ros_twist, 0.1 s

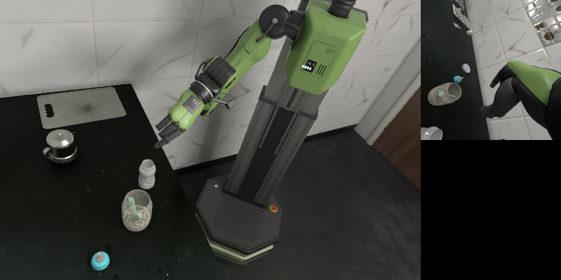R 538 -326 297, 21 -50 -84, 98 6 21, 33, tips 15 14 125, 15 80 125, 6 44 74, -10 40 66. Camera 1062 -133 854, -72 -10 -69, -31 93 19

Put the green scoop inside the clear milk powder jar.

finished: true
